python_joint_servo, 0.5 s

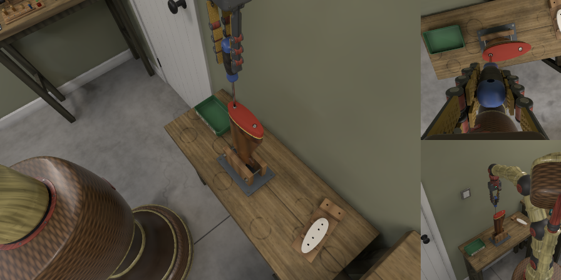R joints 28 12 17 81 0 69 -3, 563 -285 495, 1 -1 -100, -43 -90 0, 30. Torso joints 260. Base. Camera 267 -521 813, 32 40 -86, 62 -78 -13
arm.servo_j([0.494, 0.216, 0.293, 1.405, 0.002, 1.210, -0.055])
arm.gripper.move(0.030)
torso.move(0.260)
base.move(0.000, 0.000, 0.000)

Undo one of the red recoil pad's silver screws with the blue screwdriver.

arm.servo_j([0.492, 0.220, 0.298, 1.403, 0.007, 1.208, -1.215])
arm.gripper.move(0.000)
